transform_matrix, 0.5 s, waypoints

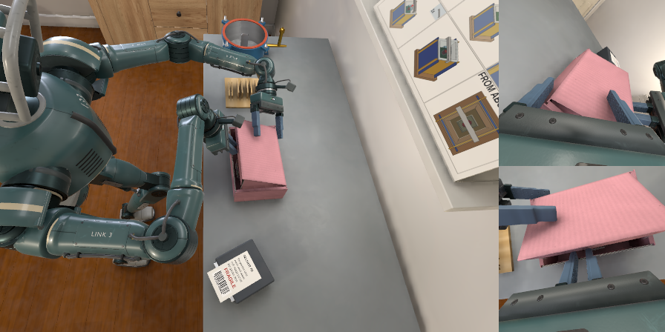R 489 21 106, 49 2 -87, 4 -100 0, 16. L 606 73 101, 3 -91 -41, -78 -28 56, 101. Base. Camera 440 -399 795, 12 46 -88, 99 -7 10
right matrix: 0.870 0.043 0.492 0.489 0.038 -0.999 0.021 0.021 0.492 0.001 -0.870 0.106; gripper: 0.016
left matrix: 0.631 -0.775 0.033 0.606 -0.301 -0.284 -0.910 0.073 0.715 0.564 -0.413 0.101; gripper: 0.101
base: 0.000 0.000 0.000

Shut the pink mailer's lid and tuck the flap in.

right matrix: 0.866 0.044 0.499 0.459 0.040 -0.999 0.018 0.016 0.499 0.004 -0.867 0.117
left matrix: 0.427 -0.894 0.136 0.598 -0.319 -0.290 -0.902 0.072 0.846 0.342 -0.409 0.088; gripper: 0.100
